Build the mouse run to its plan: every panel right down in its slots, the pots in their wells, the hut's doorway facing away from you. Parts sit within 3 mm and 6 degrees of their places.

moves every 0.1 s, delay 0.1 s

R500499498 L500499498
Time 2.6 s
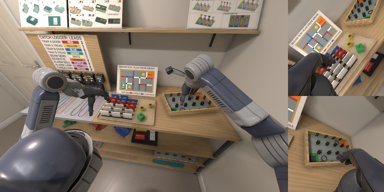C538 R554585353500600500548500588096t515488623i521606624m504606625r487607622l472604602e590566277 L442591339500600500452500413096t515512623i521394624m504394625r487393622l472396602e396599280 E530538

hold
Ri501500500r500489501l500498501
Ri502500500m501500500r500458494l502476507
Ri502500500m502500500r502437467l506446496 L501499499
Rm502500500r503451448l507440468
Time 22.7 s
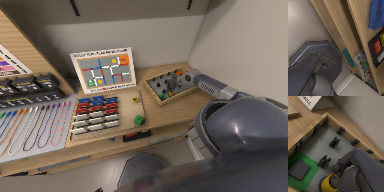C552 R548643370499600495452504588000t515540624i524552626m506553625r490541561l478540555e610582288 L437697217586514549531410470096t515512623i521394624m504394625r487393622l472396602e467628190 E475552

hold
hold
R500501499500500500500
hold
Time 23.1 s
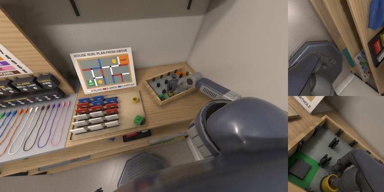C552 R548643370497600499452499588000t515540624i524552626m506553625r490541561l478540555e610583286 L437697217586514549531410470096t515512623i521394624m504394625r487393622l472396602e467628190 E475552

R500500499t501504499i500497499m500499500
Rt500501500i500499500
Rt500499500i500501500m500501500
R499500500t500498500i500502500m500502500
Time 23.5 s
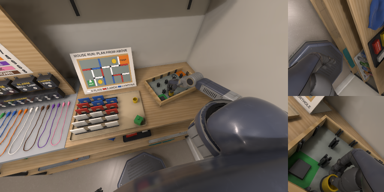C552 R548643369497600499452499588000t515539624i524552626m506553625r490541561l478540555e610583286 L437697217586514549531410470096t515512623i521394624m504394625r487393622l472396602e467628190 E475552

R499498501t500497500i500504500m500504500
R499493501t500496500i500505500m500505500
R499487500t500495500i499507500m500505500r500500502l500500502
R499479499t500497500e504487501
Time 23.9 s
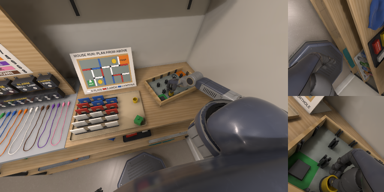C552 R548641370497600499452499588007t515535624i524557626m506558625r490541561l478540555e610582286 L437697217586514549531410470096t515512623i521394624m504394625r487393622l472396602e467628190 E475552

R500473499i500503500e505483501
R500476499r500500502l500500502
R500483499
R499491499r500500502
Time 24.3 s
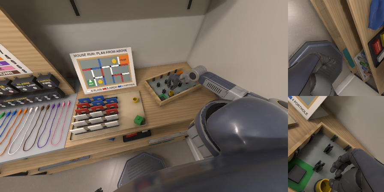C552 R548631370497600499452499588012t515533624i524561626m506560625r490541564l478540558e612576287 L437697217586514549531410470096t515512623i521394624m504394625r487393622l472396602e467627190 E475552

Rl501500501
Rr500499502l501499501
hold
Rl500499501
R500497499
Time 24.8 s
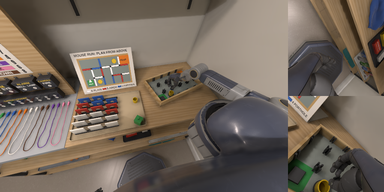C552 R548630370497600499452499588012t515533624i524561626m506560625r490540566l479539559e612576287 L437697217586514549531410470096t515512623i521394624m504394625r487393622l472396602e467627190 E475552

R500494499
R498492499
R495492498
R484494496
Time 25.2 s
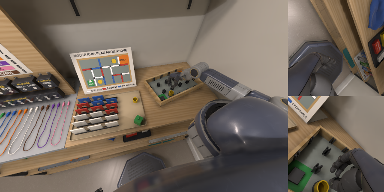C552 R547627370497600499452499588012t515533624i524561626m506560625r490540566l479539560e612574288 L437697217586514549531410470096t515512623i521394624m504394625r487393622l472396602e467627190 E475552

R470497493e495497515
R454500490501500499500e490499525
R444500488e484502534
R439499487500499499500e478505540
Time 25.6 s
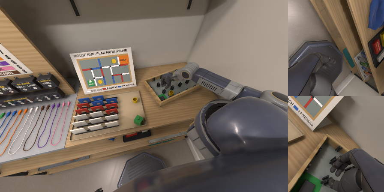C552 R529627366497600500452499588012t515533624i524561626m506560625r490540566l479539560e607574298 L437697217586514549531410470096t515512623i521394624m504394625r487393622l472396602e467628190 E475552

R438499487e471506544
R438499487500500499500e465506545
R439499486e459506544
R440499486501500499500e455505541
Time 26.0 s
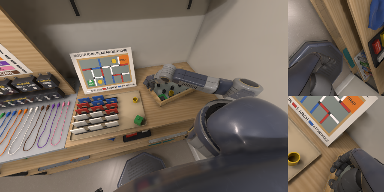C552 R502627360499600499452500588012t515533624i524561626m506560625r490540566l479539560e592577317 L437697217586514549531410471096t515512623i521394624m504394625r487393622l472396602e467627190 E475552

R443500487e453505536
R454501490e458502527
R467505492500499500500
R483516495
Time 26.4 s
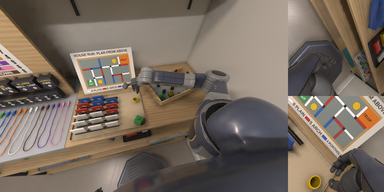C552 R482628355500600500451500587012t515533624i524561626m506560625r490540566l479539560e575578329 L437697217586514549531410470096t515512623i521394624m504394625r487393622l472396602e467627190 E475552

R495527497
R500526499
R501520500
R500510499e500503499
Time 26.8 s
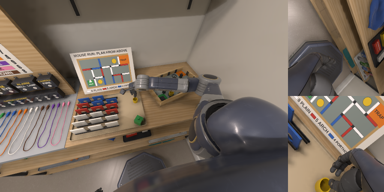C552 R481638355500600500451500587012t515533624i524561626m506560625r490540566l479539560e573585327 L437697217586514549531410470096t515512623i521394624m504394625r487393622l472396602e467627190 E475552

R500503498
hold
hold
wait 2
R501499500
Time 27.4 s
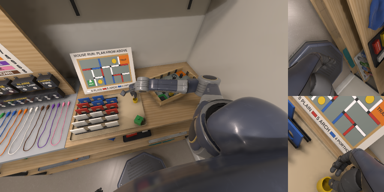C552 R481639355500600500451500587012t515533624i524561626m506560625r490540566l479539560e573584327 L437697217586514549531410470096t515512623i521394624m504394625r487393622l472396602e467627190 E475552

hold
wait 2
R500508498t500505500i500494500m500495500
R500516497
R500515497t500505500i500493500m500495500
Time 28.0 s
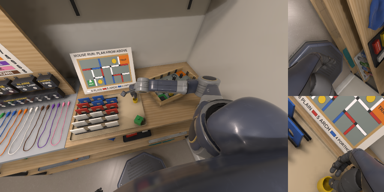C552 R481643354500600500451500587005t515536625i524556626m506556625r490540566l479539560e573587327 L437697217586514549531410470096t515512623i521394624m504394625r487393622l472396602e467627190 E475552

R500509499t500505500i500494500m500495500
R500504499t500505500m500495500
Rt500501500i499497499m500500499
Rt500504498i499496498m500499498r500500498l500501498
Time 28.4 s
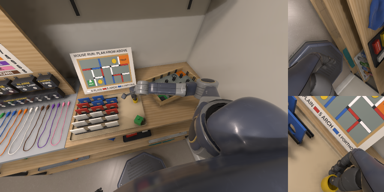C552 R481645354500600500451500587000t515539625i524552626m506553626r490540566l479539560e573588326 L437697217586514549531410470096t515512623i521394624m504394625r487393622l472396602e467627190 E475552

R500499499i499497499r500500497
R500492499t501507498i499496499m500496499l501500497
R501481499t501506499m500497500r500500497l501500498e501489504
R501466499e501481507
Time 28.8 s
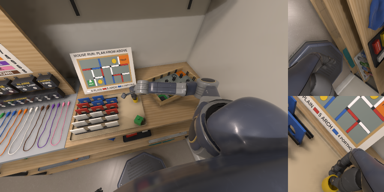C552 R481642354500600500451500587000t515540625i524551626m506553625r491540563l479539557e573586327 L437697217586514549531410470096t515512623i521394624m504394625r487393622l472396602e467627190 E475552

R501456500500501500500e501477508
R506461504500504500500t501506498r499501498l500501499e503480505
R515472510500507500500e507486500
R529486520500514500500e513492495
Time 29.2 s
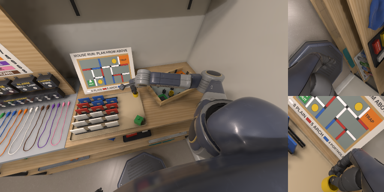C552 R484626357500600500456500590000t515540625i524551626m506553626r490541561l479540555e575578329 L437697217586514549531410470096t515512623i521394624m504394625r487393622l472396602e467628190 E475552

R542495529500520500500e519498490
R549499535500524500500e520501488
R552500536500526500500e517500489
R552500537500526500500e513499491
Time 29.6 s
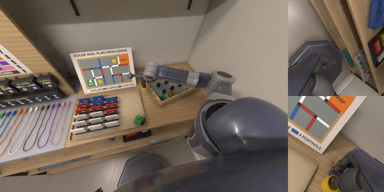C552 R503625371499600500489500599000t515540625i524551626m506553626r490541561l479541555e583577324 L437697217586514549531410470096t515512623i521394624m504394625r487393622l472396602e467627190 E475552

R552499537500526499500e511498493
R552499537500526499500e506498496
R551499537501526499500e504497498
R552499536501526499500e500497501
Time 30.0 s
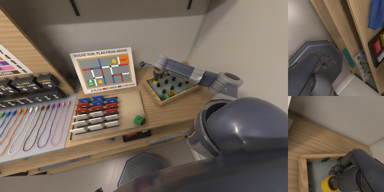C552 R526625389500600500529501596000t515540625i524551626m506553626r490541561l479541555e586576322 L437697217586514549531410470096t515512623i521394624m504394625r487393622l472396602e467627190 E475552

R552499536501526500500e497497503
R551499537500526500500e492496507
R551499537500526499500e487495510
R551499537501525499500e483494513
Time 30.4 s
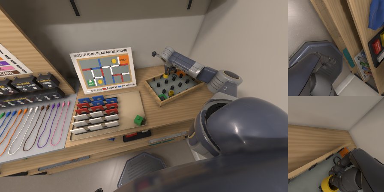C552 R549625406500600499564501577000t515540625i524551626m506553626r490541561l479541555e583575325 L437697217586514549531410470096t515512623i521394624m504394625r487393622l472396602e467627190 E475552

R550499536501525499500e477491516
R543498531501522500500
R533499524501517499500
R520505514501510499500
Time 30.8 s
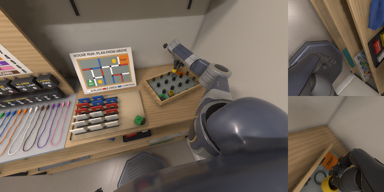C552 R568625420499600499585501552000t515540625i524551626m506553626r490541561l479541555e572571331 L437696217586514549531410471096t515512623i521394624m504394625r487393622l472396602e467627190 E475552

R508509506501505499500
R502511502i499497499m500496498
R500510500
R500506499
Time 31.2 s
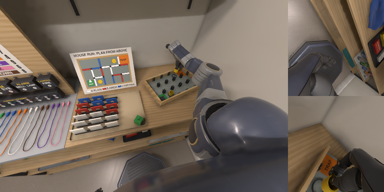C552 R571630422500600500588500548000t515539625i524551626m506552625r490541561l479541555e568573332 L437696217586514549531410470096t515512623i521394624m504394625r487393622l472396602e467627190 E475552

R499502498
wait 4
R499498499
hold
hold
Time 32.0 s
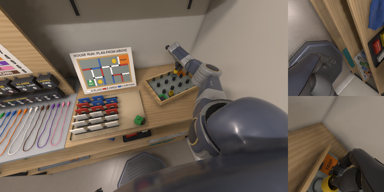C552 R570630422500600500588500548000t515539625i524551626m506552625r490541561l479541555e568574332 L437696217586514549531410470096t515512623i521394624m504394625r487393622l472396602e467627190 E475552

hold
R500507499499500504500
R501516500499500507500
R501520500498500507500
R501519499497500506500
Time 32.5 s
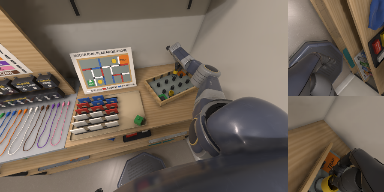C552 R570636422492600498587508548000t515539625i524551626m506552625r490541561l479541555e566576333 L437696217586514549531410470096t515512623i521394624m504394625r487393622l472396602e467627190 E475552

R500513499
R500506499
R500502499
R501501499
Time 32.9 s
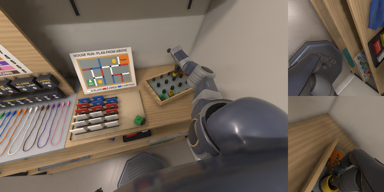C552 R570640422490599496587511548000t515539625i524551626m506552625r490541561l479541555e564577333 L437696217586514549531410471096t515512623i521394624m504394625r487393622l472396602e467627190 E475552

R501501499
R502501500
R501501500
R500500499501500498500
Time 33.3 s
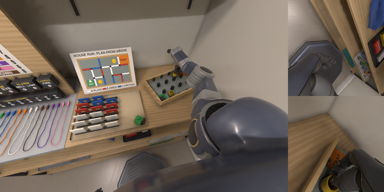C552 R571642423490599496587511548000t515539625i524551626m506552625r490541561l479541555e563577333 L437696217586514549531410471096t515512623i521394624m504394625r487393622l472396602e467627190 E475552

R498500498503500495500
R497501497504500493500
R497501496504500493500
R496501497503500494500
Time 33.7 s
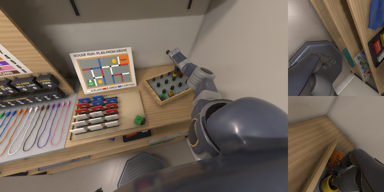C552 R571642422497600500588502548000t515539625i524551626m506552625r490541561l479541555e566579332 L437696217586514549531410470096t515512623i521394624m504394625r487393622l472396602e467627190 E475552

R497500498502500497500
R499499498501500499500
hold
hold
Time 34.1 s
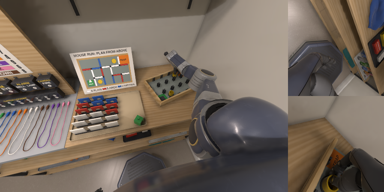C552 R570642422502600503588497548000t515539625i524551626m506552625r490541561l479541555e567580331 L437696217586514549531410471096t515512623i521394624m504394625r487393622l472396602e467627190 E475552

R499499499t501503499i500499499m500499499
R499498499t499500500i500499500m500499500
R500498499t500499500i500501500m500502500
R501498500t500497500i500503500m500503500
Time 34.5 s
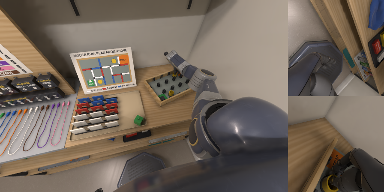C552 R570642422502600503588497548000t515539625i525552626m506553626r490541561l479541555e566580331 L437696217586514549531410470096t515512623i521394624m504394625r487393622l472396602e467627190 E475552

R501494500t500496500i500506501m500504500e500494502
R500487499t500493500i500510500m500506500r500500501l500500501
R501478498t500496500m500505500r500500502l500499502
R500472499i499503499r500500503l500498503
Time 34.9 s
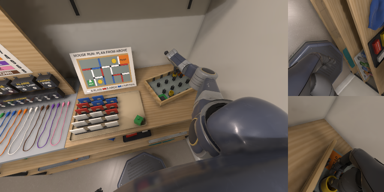C552 R570639422502600503588497548011t515533625i524559626m506558625r490541561l478541556e568577332 L437696217586514549531410471096t515512623i521394624m504394625r487393622l472396602e467627190 E475552

R500476499t500501499
R500484499r500500502l500500502
R500492498r500500502
Rl501500501
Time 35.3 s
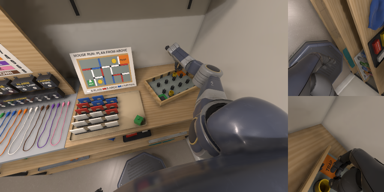C552 R570630422502600503588497548012t515533624i523561626m506560625r490541564l478539559e570574332 L437696217586514549531410470096t515512623i521394624m504394625r487393622l472396602e467627190 E475552

hold
hold
R499496499t500498501i500501500m500502500
R499492499r500500501
R497491498500499500500t500498500
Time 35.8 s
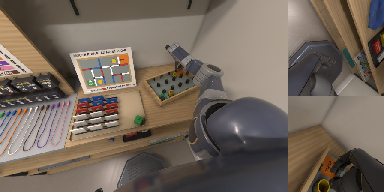C552 R570629422502600503588497548014t515532624i523561626m506561625r490541566l479539559e570573332 L437696217586514549531410470096t515512623i521394624m504394625r487393622l472396602e467627190 E475552

R494492496500498500500
R481495490500496500500
R467498484500492500500e509502496
R452499478499489500500e507502496
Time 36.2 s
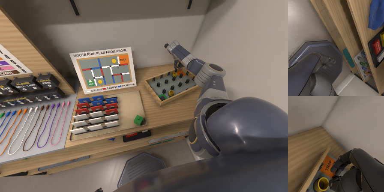C552 R564626419501600503585497552016t515531624i523562626m506562625r490541566l479539560e573573330 L437696217586514549531410471096t515512623i521394624m504394625r487393622l472396602e467627190 E475552

R443499473499487500500e504503497
R439499472500485500500e500505499
R439499472499485500500e494504502
R439500472499486500500e488503505
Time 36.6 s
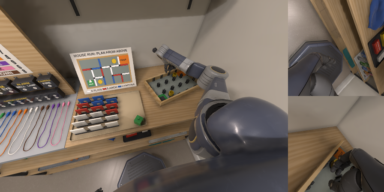C552 R537626407501600503571497571016t515531624i523562626m506562625r490541566l479539560e573575330 L437697217586514549531410470096t515512623i521394624m504394625r487393622l472396602e467627190 E475552

R439500472499486500500e485502506
R440500472499485500500e482502507
R439499472499485501500e478502508
R439499473499486501500e475501508
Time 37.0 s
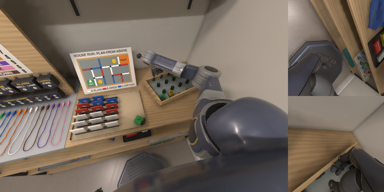C552 R514627396501600502555497583016t515531624i523562626m506562625r490541566l479539560e565576333 L437697217586514549531410470096t515512623i521394624m504394625r487393622l472396602e467627190 E475552

R440499473499486500500e470501508
R440499472499485500500e466500508
R440499472500485500500e466501506
R440499472500485500500e462499505
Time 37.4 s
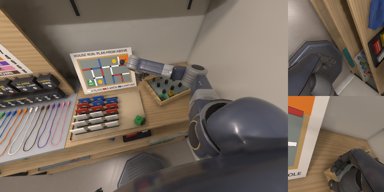C552 R487627383501600501536498593016t515531624i523562626m506562625r490541566l479539560e551576336 L437697217586514549531410470096t515512623i521394624m504394625r487393622l472396602e467627190 E475552

R440499473499486501500e460498503
R440500473499486501500e459497501
R440499473500485500500
R440499472500485500500
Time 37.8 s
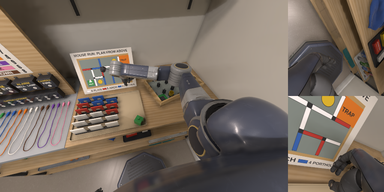C552 R457626370501600501511499599016t515531624i523562626m506562625r490541566l479539560e533575336 L437696217586514549531410470096t515512623i521394624m504394625r487393622l472396602e467627190 E475552

R441499472500486501500e456497492
R441500473500486501500e455497488
R442500473500486500500e456496485
R446504475500487500500e459499482
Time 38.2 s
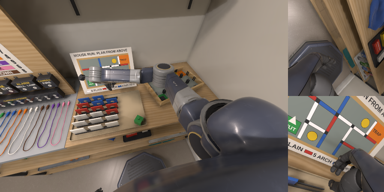C552 R434627359501600500493500600016t515531624i523562626m506562625r490541566l479539560e513574331 L437697217586514549531410470096t515512623i521394624m504394625r487393622l472396602e467628190 E475552

R454508479500488501500e465502482
R470510486500492501500
R486511493500496501500
R496506497
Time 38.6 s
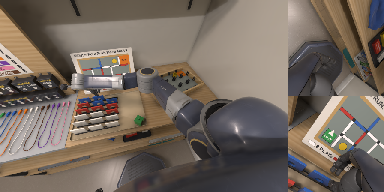C552 R417631351501600500478500598016t515531624i523562626m506562625r490541566l479539560e502575324 L437697217586514549531410470096t515512623i521394624m504394625r487393622l472396602e468628190 E475552

hold
hold
hold
hold
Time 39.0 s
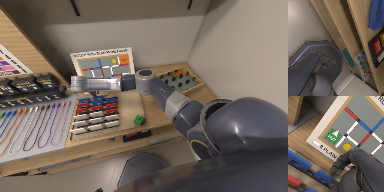C552 R416632351500600500477500597016t515531624i523562626m506562625r490541566l479539560e502575324 L437697217586514549531410470096t515512623i521394624m504394625r487393622l472396602e467627190 E475552

R502500500
R503500500
hold
R502499500
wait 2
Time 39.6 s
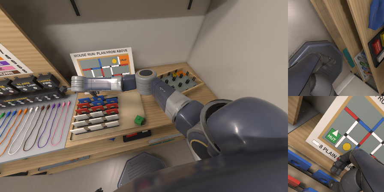C552 R417632351500600500477500597016t515531624i523562626m506562625r490541566l479539560e502576324 L437697217586514549531410470096t515512623i521394624m504394625r487393622l472396602e467627190 E475552

R501510500t500505500i500494500m500495500
R500519500
R500518499i500494500m500495500
R501511499t500504500i500494499m500494499
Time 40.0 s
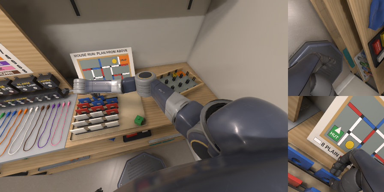C552 R416638351500600500477500597006t515535624i523556626m506557626r490541566l479539560e502579323 L437697217586514549531410470096t515512623i521394624m504394625r487393622l472396602e467628190 E475552

R501505499t500504501i500494500m500495500
Rt500499500i500499500m500495500
Rt501502499i499498499m500500499r500500499
R501499499i499498498m500501499r500500498l500500499
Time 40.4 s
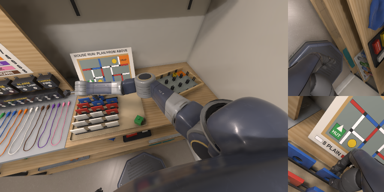C552 R416639351500600500477500597004t515534625i523552626m507553625r490541566l479539560e501579323 L437697217586514549531410470096t515512623i521394624m504394625r487393622l472396602e467628190 E475552

R501492499i500501499l500500498
R501482499i501501499r500500498
R502467500e501482506
R503456500e502477507
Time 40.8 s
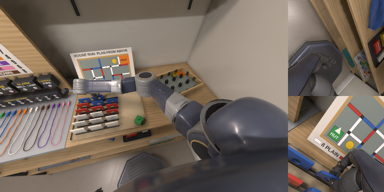C552 R416632351500600500477500597004t515534625i523551626m507555625r490540564l479539558e502575324 L437697217586514549531410470096t515512623i521394624m504394625r487393622l472396602e467627190 E475552

R508459502500501500500i500503500m499498500e504482507
R517471506500504500500e511487509
R532485513500509500500e520493513
R545494519500513500500
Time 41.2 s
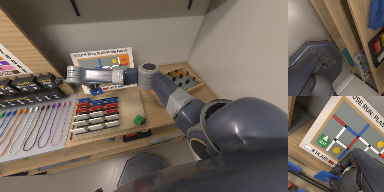C552 R424619354500600500484500599004t515534625i523551626m506554625r490540564l479539558e508569329 L437697217586514549531410470096t515512623i521394624m504394625r487393622l472396602e468627190 E475552

R554498522499516500500
R558499523499517500500e538502514
R559500524500517499500
R559500524500517499500
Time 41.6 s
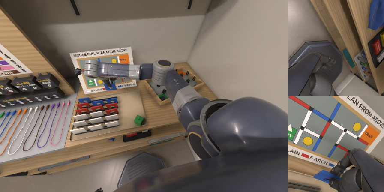C552 R447618364500600500509500600003t515534625i523551626m506554625r490540564l479539558e524570335 L437696217586514549531410470096t515512623i521394624m504394625r487393622l472396602e467627190 E475552

R559500523500518500500e538503506
R559499524500518500500e538501504
R559499524500517499500e536500502
R558500523500517499500e534501500
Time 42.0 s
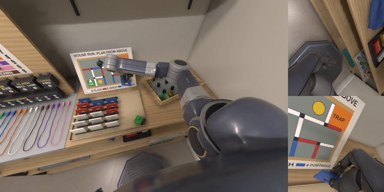C552 R473618376500600500535500594003t515534625i523551626m506554625r490540564l479539558e541572337 L437697217586514549531410470096t515512623i521394624m504394625r487393622l472396602e467627190 E475552

R558500523500517500500t500504499i501503500e533502498
R559500524500517500500e533503496
R558499524500517500500e530501495
R558499523500518499500e525500495
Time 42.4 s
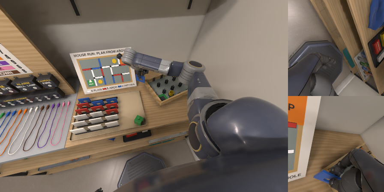C552 R498618387499600500558500581003t514534625i523551626m506554626r490540564l479539558e556573336 L437697217586514549531410470096t515512623i521394624m504394625r487393622l472396602e467627190 E475552

R558499523500518499500e522499495
R558499523500517500500e522499494
R558499524500517500500e518497495
R557499523500517500500e514496496
